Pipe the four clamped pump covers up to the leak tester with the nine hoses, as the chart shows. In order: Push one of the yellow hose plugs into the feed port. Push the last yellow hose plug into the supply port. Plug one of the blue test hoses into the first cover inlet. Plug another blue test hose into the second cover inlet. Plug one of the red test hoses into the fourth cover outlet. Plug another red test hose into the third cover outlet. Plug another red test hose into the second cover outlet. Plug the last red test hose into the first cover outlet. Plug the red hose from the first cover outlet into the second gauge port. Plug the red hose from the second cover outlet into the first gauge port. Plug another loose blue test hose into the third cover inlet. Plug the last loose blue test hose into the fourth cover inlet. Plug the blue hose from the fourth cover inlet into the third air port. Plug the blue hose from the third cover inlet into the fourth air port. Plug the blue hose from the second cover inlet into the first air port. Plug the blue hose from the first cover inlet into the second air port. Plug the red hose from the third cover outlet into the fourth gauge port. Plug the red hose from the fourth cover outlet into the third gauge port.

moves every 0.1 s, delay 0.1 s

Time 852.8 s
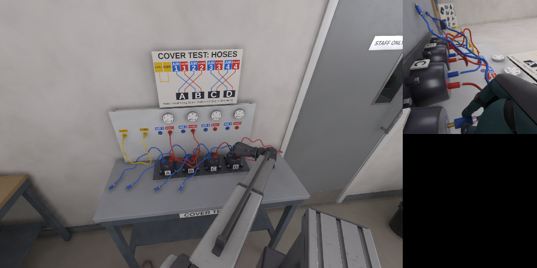C535 R546681463461560569412453491000t511540621i520560622m507533570r492529563l483528569e578655412 E436535

hold
hold
hold
R499500500
hold
hold
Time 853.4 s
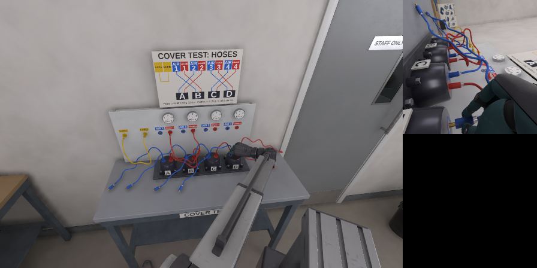C535 R546681463461561569412453492000t511540621i520559622m507533570r492529563l483528569e578656412 E436535

R499502500
R499503500
R500504501
R500505501
R500506501
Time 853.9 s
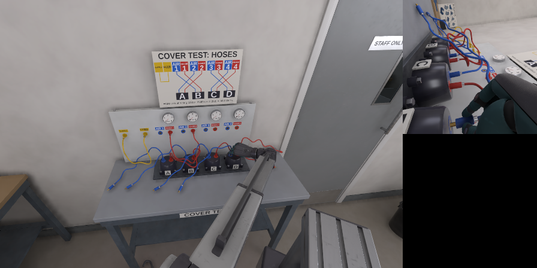C535 R546682463460560569412452492000t510541621i520560622m507533570r492529563l483528569e578657412 E436535

R500506502
hold
hold
R499504501
hold
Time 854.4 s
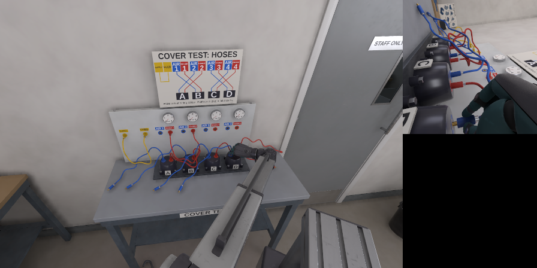C535 R546683463460560569413452491000t509542620i520560622m507533570r492529563l483528569e578658413 E436535

hold
hold
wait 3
R500504502
hold
R500505502
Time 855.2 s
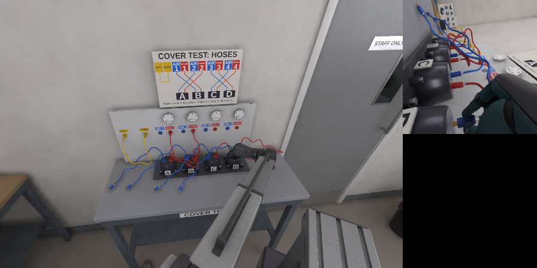C535 R546683463460560569413452491000t509542620i520560622m507533570r492529563l483528569e578658413 E436535

hold
R500505502
R500505501
hold
hold
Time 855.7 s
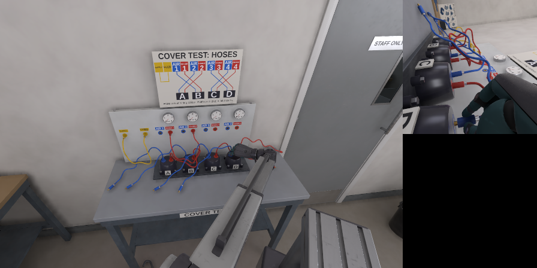C535 R546683463460560569413452491000t509542620i520560622m507533570r492529563l483528569e579658413 E436535

hold
hold
hold
hold
hold
Rt508490503i496501500m499504517r499502515l500503501
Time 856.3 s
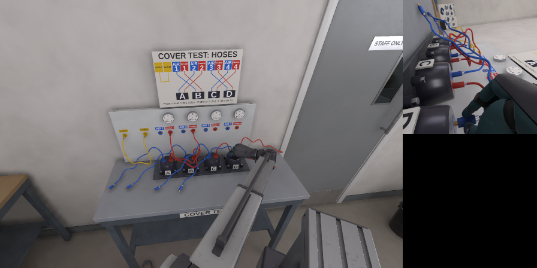C535 R546683463460560569413452491000t509543620i520560622m507533570r492529563l483528569e579658413 E436535

Rt509484503i494505500
Rt510480502i493508500
R499501502t507482501i495507500l501501500
Rt505484501m500500501l501501500
Rt505485502
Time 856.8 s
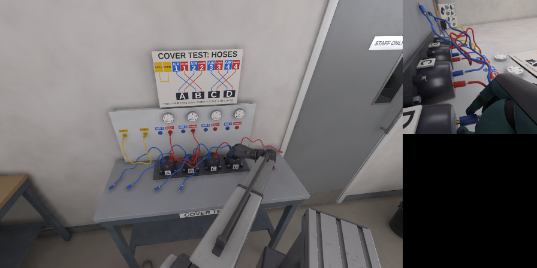C535 R546684463460561569412452491006t516532620i515568623m506537587r492531578l482531571e578659413 E436535

Rl500501500
R500501500t504487503i497499500
Rt504487503i498498499
R500501500t504487504i498497500
R500500499l501501500
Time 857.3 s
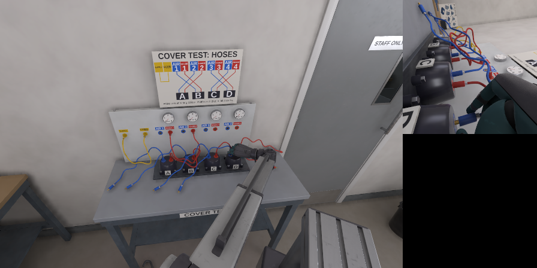C535 R546684463461561569412453491011t516528620i515570623m506536587r491531578l481532570e578658413 E436535

R501499496i498497500
R501498491i498497499
R502496486i498496499
R502495483t504493502
R502494482t503497501i499499500
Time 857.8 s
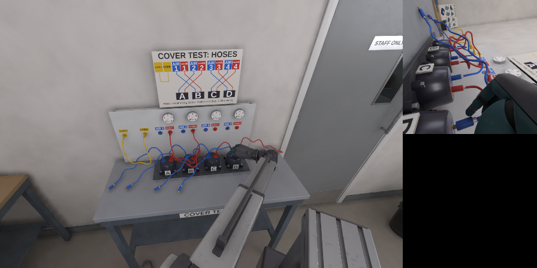C535 R547682459461561569412453492016t516520623i515566622m506536587r491531578l482532570e579657409 E436535

R501494486t502500500i500501500
R500496493t500505499
Rt497509498i500501500
Rt497508498
Rt497506499
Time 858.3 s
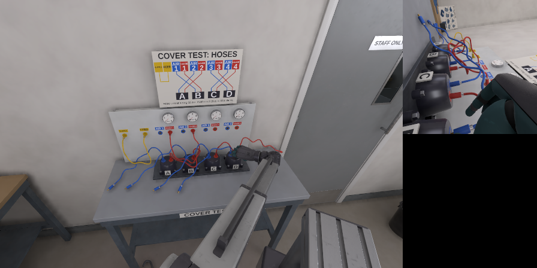C535 R548680454461561569412453492013t517524623i515567623m506536587r491531578l482532570e579655404 E436535

hold
Rt506500500i506500500m499498506r499500508l502497503
Rm499506512r498506513l501499504
Rm499512515r498510515l497508513
Rm499514515r499512515l496508513
Rm500516513r499514514l496509513
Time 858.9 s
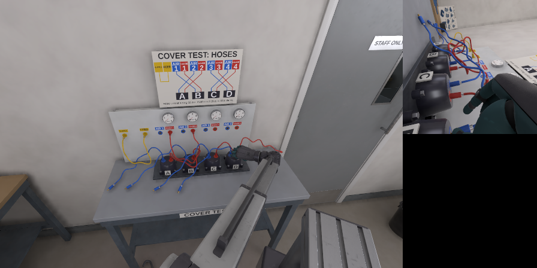C535 R548680454461561569412453492012t521527622i521567623m505541597r490536590l482532575e579655404 E436535

Rm500517512r499516512l499506509
Rm499515510r498517511l500506507
Rm499511507r500513508l500505506
Rm499508506r500509506l500505506
Rm500506505r500507505l500504505
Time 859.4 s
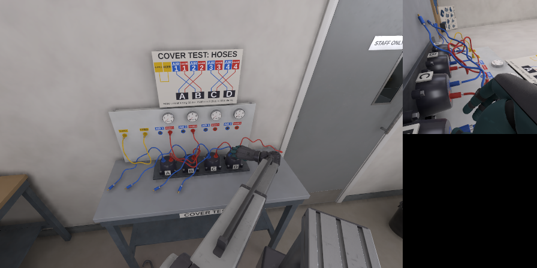C535 R548680454461561569412453492024t522527622i521567623m504564615r488559609l479544592e579655404 E436535

Rm500506505r500506505l500504505
Rm500506504r500505504l499505504
Rr500506504l499505504
R498498501498499498500r499506504l499505504
R497496505495498494500r499506503l500504503
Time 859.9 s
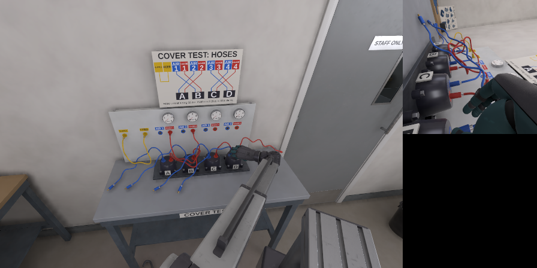C535 R548680454461561569412453492029t522526622i521567623m504573622r488568616l478551599e579655404 E436535

R496493508493498490500l499504503
R496491509491498488500r500502501l499505503
R495492509490498487500l499505503
R495492510490499487500l499505502
R495491510491499487500l499505502
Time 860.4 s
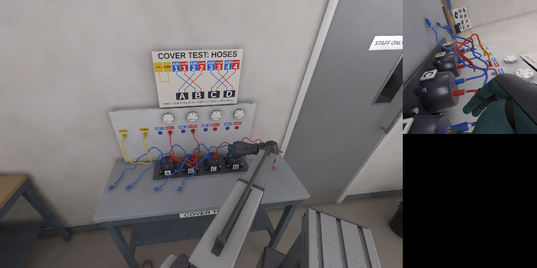C535 R547678458470575558406467494029t522526622i521567623m504574622r488573619l476558604e576644412 E436535

R495492510492500487500l499506502
R495493511492500489500
R495496510493500491500l499505501
R496498510495501492500l499506501
R496500510495501492500l499506501
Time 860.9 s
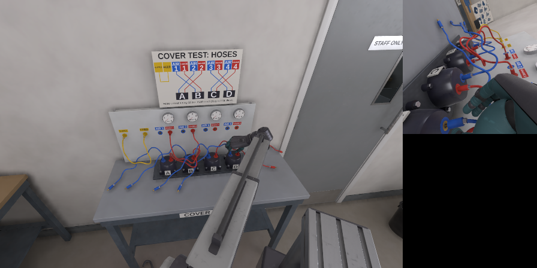C535 R546676462486588545401487496029t522526622i521567623m504574622r490569618l475566607e569632421 E436535

R497501511495501493500l499506500
R497501511495502493500l498508500
R497501510497502494500
hold
hold
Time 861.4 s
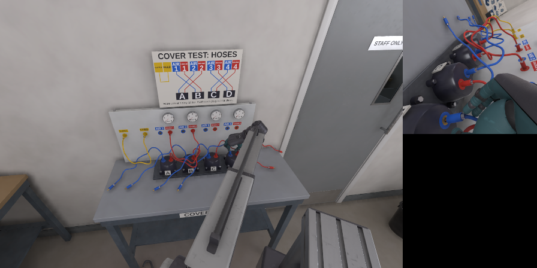C535 R546678462498593538400499497029t522526622i521567623m504574622r490570618l473572608e564629424 E436535

hold
hold
hold
R494503506
R491504508
R492504508
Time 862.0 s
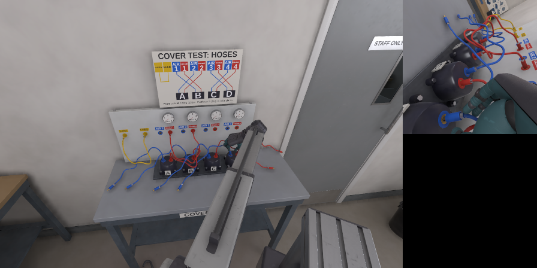C535 R545676465499593538400500498029t522527622i521567623m504574623r490570618l473573608e563627428 E436535

hold
hold
hold
hold
hold
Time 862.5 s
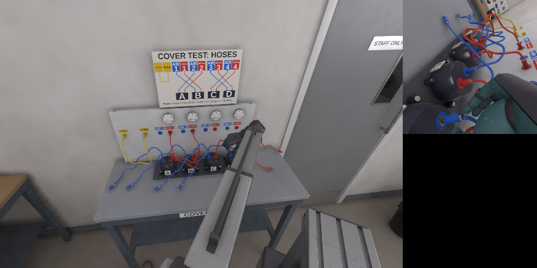C535 R544678463499593538400500497029t522527622i521567623m504574623r490566618l473573608e562630426 E436535

Rt500514500i500487498
Rt500518498
Ri500487497
Ri499489497
Ri499490497
R498501505
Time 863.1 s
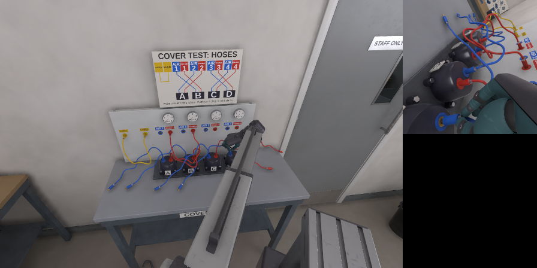C535 R544678463499593538400500497009t522542621i522559622m504574623r490565617l472574608e562630426 E436535

R498501505500500500500
hold
hold
R499504505
R499506505
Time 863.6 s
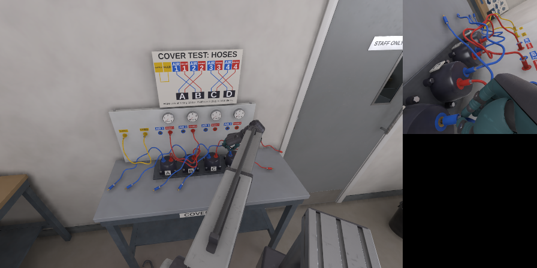C535 R544676466499593538400500498009t521542621i522559622m504574623r490565617l472575608e561627429 E436535

R500506504
R501504501t501503499
R502502499
R502501498
R501501499
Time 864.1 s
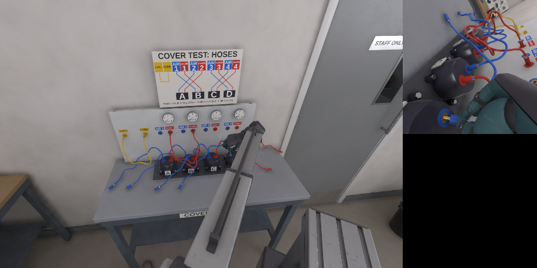C535 R545679467499593538400500498007t522542621i521554621m504574623r487574620l473576607e562629429 E436535

hold
R499500500
hold
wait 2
Rt500484501i500513502
hold
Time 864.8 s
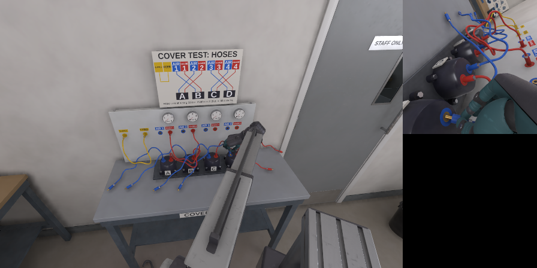C535 R545679467499593538400500498007t522542621i521554621m504574623r487574620l473576607e563630429 E436535

Rt500486501i500512502
hold
hold
R500500500
hold
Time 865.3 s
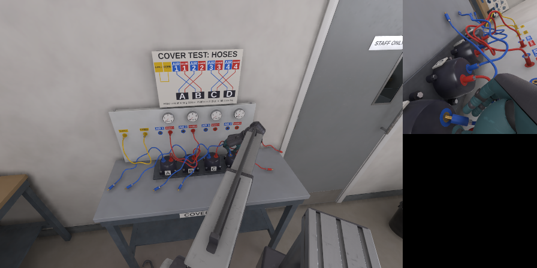C535 R545679467499593538400500498026t522530622i521567623m504574623r487574620l473576607e563630429 E436535

hold
hold
hold
R497496498
R496494497
R495494499
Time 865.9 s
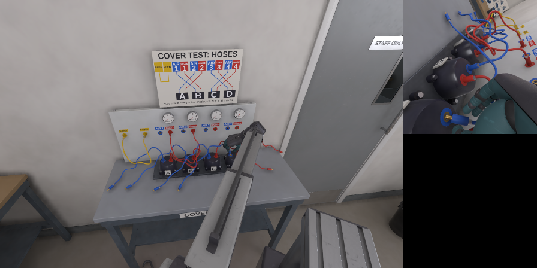C535 R545679466499593538400500498026t522530622i521567623m504574623r487574620l473576607e563629428 E436535

R496495503
R497497503
hold
hold
hold
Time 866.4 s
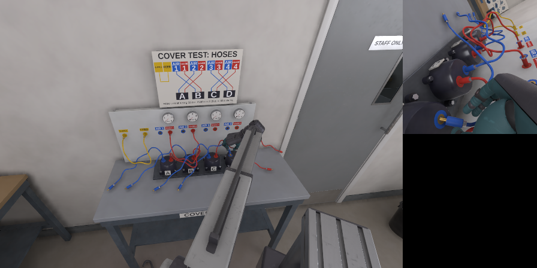C535 R544677467499593538400500498029t522527622i521567623m504574623r487574620l473576607e562628429 E436535

R501497500
R503495501
hold
hold
hold
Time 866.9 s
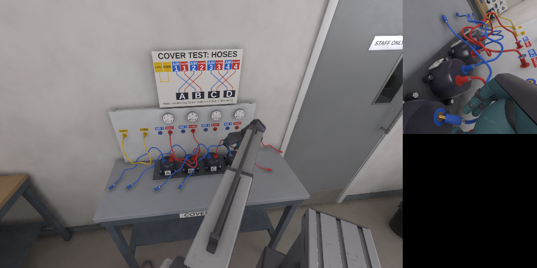C535 R545676467499593538400500498028t522527622i521567623m504574623r487574620l473576607e563627429 E436535

hold
hold
R499499500t500516499i500488498
Rt500518498i500487498
Ri500486497
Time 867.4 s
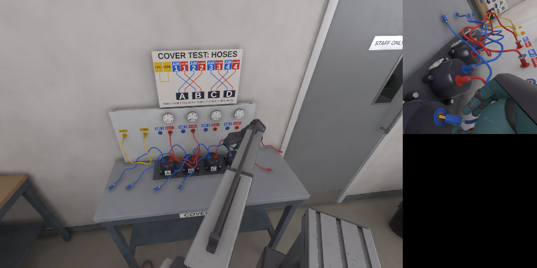C535 R545676467499593538400500498020t522533622i521562622m504574623r487574620l473576607e563627429 E436535

Ri500491498
hold
hold
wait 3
Rt499485501i499510502
hold
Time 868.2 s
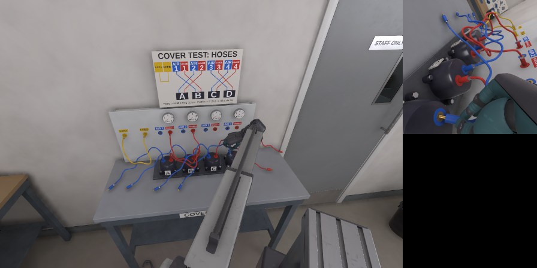C535 R545676467499593538400500498007t522542621i521553621m504574623r487574620l473576607e563627429 E436535

Ri500510502
Rt500494500i500509501
Ri500505500
hold
hold
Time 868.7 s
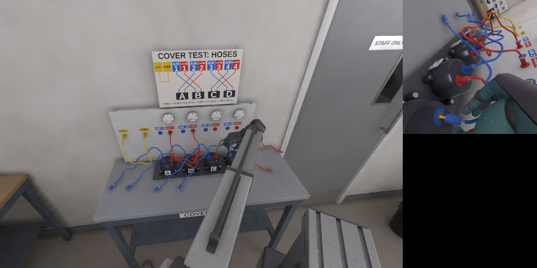C535 R545676467499593538400500498027t521528622i521566623m504574623r487574620l473576607e563627429 E436535

hold
hold
R499499502
R499499503
hold
hold
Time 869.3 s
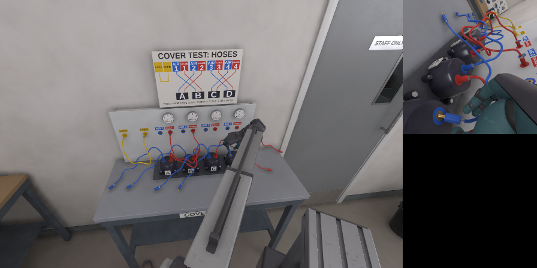C535 R545676468499593538400500498028t521528622i521567623m504574623r487574620l474576607e563627430 E436535

hold
Rt500515499i501489499
Rt500517498i500487498
Ri500485497
Ri499491497
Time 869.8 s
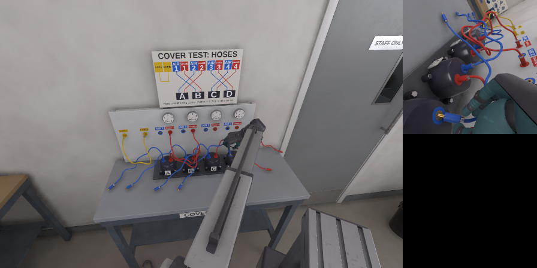C535 R545676468499593538400500498014t522538622i521559622m504574623r487574620l474577607e563627430 E436535

hold
hold
Ri500496499
hold
hold
hold
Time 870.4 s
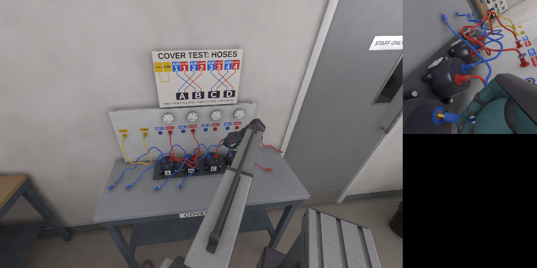C535 R545676468499593538400500498007t521542621i521554621m504574623r487574620l474577607e563627430 E436535

hold
R499503500
R499505499
R499505498
R498503497
R498502496
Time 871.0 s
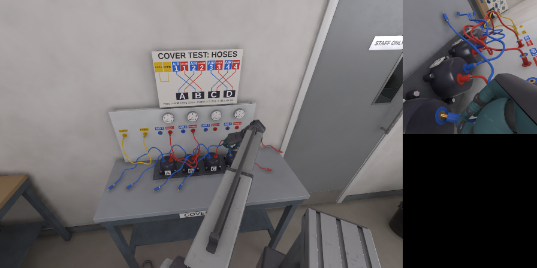C535 R545677468499593538400500498007t521542621i521554621m504574623r487574620l474577607e563628430 E436535

R498501496
hold
R499500499
R499500499
hold
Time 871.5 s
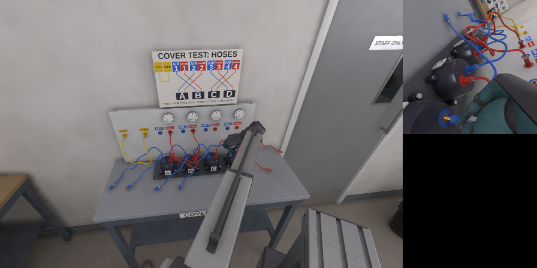C535 R545678466499593538400500498007t521542621i521554621m504574623r487574620l473576607e563629428 E436535

hold
hold
hold
hold
hold
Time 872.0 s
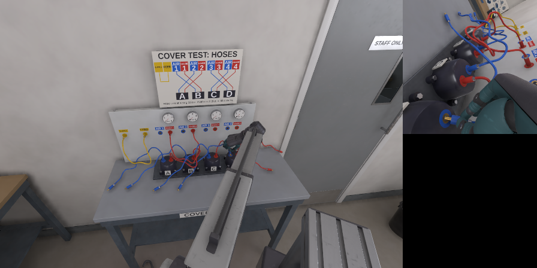C535 R545678466499593538400500498007t521542621i521554621m504574623r487574620l473576607e563629428 E436535

Rt500484501i500512502
hold
Rt500486501i500513502
Ri500506501
hold
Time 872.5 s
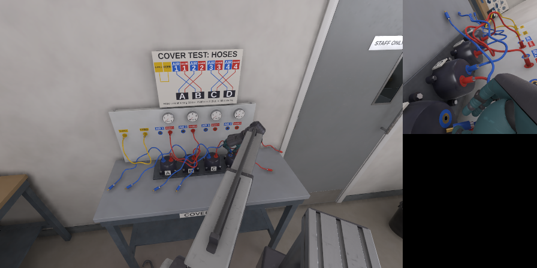C535 R545678466499593538400500498026t521528622i521565623m504574623r487574620l473576607e563629428 E436535

hold
hold
hold
hold
hold
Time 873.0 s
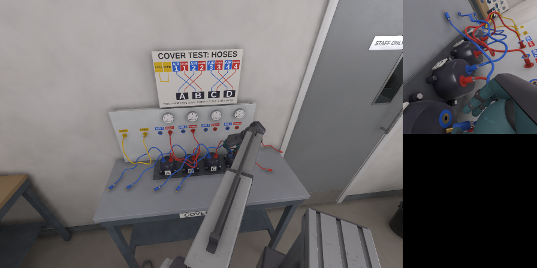C535 R545678466499593538400500498029t521527622i521568623m504574623r487574620l473576607e563629428 E436535

hold
hold
hold
hold
hold
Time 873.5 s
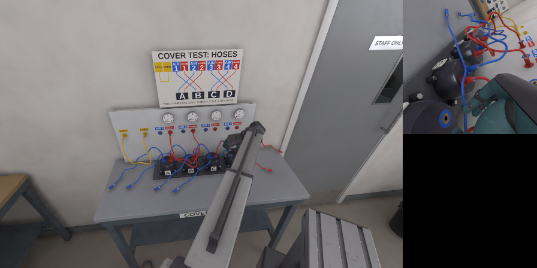C535 R545678466499593538400500498029t522527622i521568623m504574623r487574620l473576607e563629428 E436535

hold
hold
hold
hold
hold
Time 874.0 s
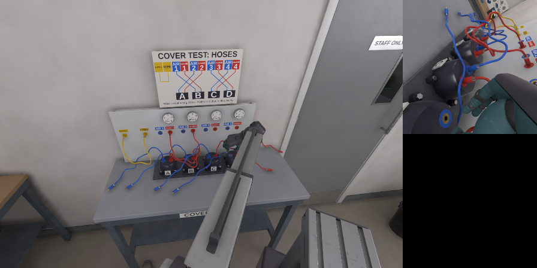C535 R545678466499593538400500498029t522527622i521568623m504574623r487574620l473576607e563629428 E436535

hold
R499495502
R500491504
R499492503
hold
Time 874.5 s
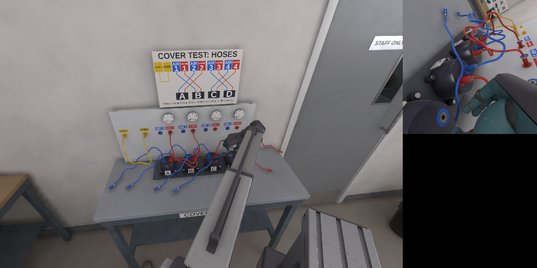C535 R545677467499593538400500498029t522527622i521568623m504574623r487574620l473576607e563628429 E436535

hold
hold
hold
hold
hold
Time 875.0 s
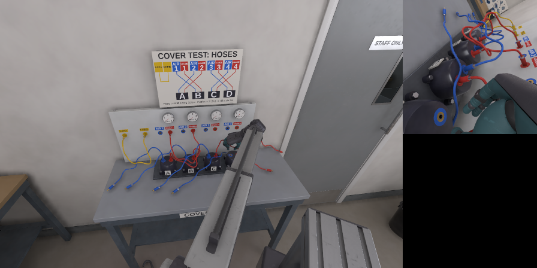C535 R545676467499593538400500498029t522527622i521568623m504574623r487574620l473576607e563627429 E436535

hold
hold
hold
hold
hold
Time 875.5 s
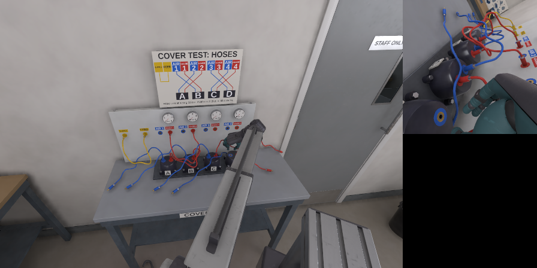C535 R545676467499593538400500498029t522527622i521568623m504574623r487574620l473576607e563627429 E436535

hold
hold
hold
hold
hold
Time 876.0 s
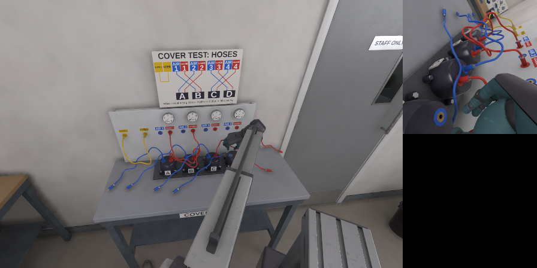C535 R545676467499593538400500498029t522527622i521568623m504574623r487574620l473576607e563627429 E436535

R503499498
R506498496
hold
R501499498
hold
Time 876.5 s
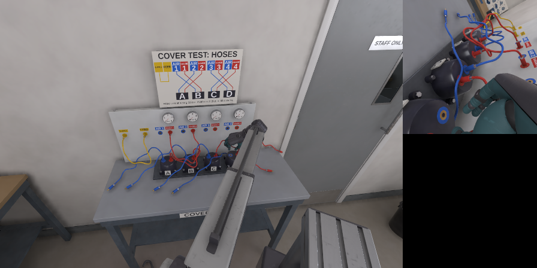C535 R547676466499593538400500498028t522528622i521568623m504574623r487574620l473576607e564627428 E436535

hold
hold
hold
Rt500506501i500494500
Rt500517498i499482496
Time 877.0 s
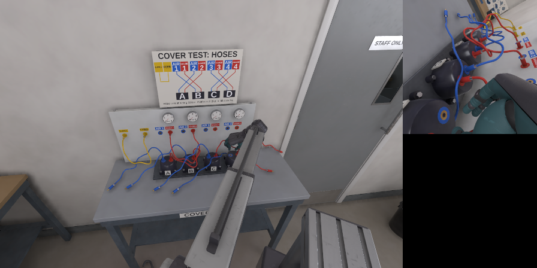C535 R547676466499593538400500498028t522528622i521568623m504574623r487574620l473577607e564627428 E436535

Rt500516498i500483496
hold
hold
hold
hold
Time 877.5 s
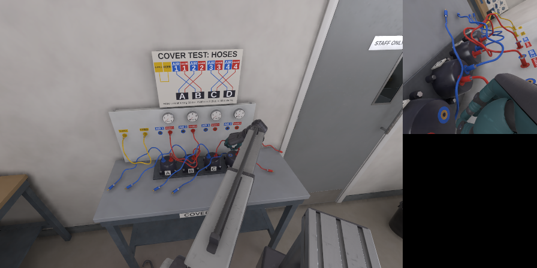C535 R547676466499593538400500498007t522541621i521553620m504574623r487574620l473576607e564627428 E436535

R499499500
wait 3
R499492493
R499485484502500500500
R499481473508500500500
R499481466514500501500
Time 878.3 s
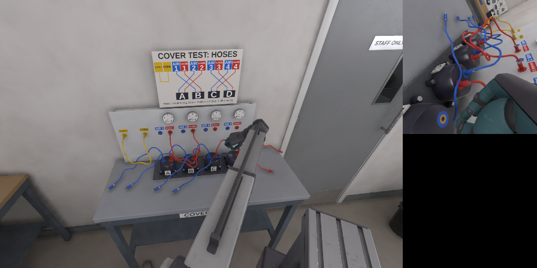C535 R547673463499592539400500498007t522541621i521553620m504574623r487574620l473576607e564624425 E436535

R499482465515500501500
R499485469514500500500
R499491481509500499500
hold
R499499500
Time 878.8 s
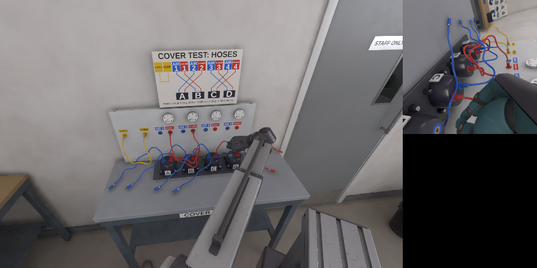C535 R547664449499581559400500498007t522541621i521553620m504574623r487574620l473576607e563621401 E436535

hold
R498499498499501501500t493494501i497503501m501479488r501478490l502487499
R497494490498504502500t493490501i495510502m502463466r504458460l507464486
R494490481496507503500t494488501i495513503r504461461l508460466
R484489471494510506500r502479470l505471469
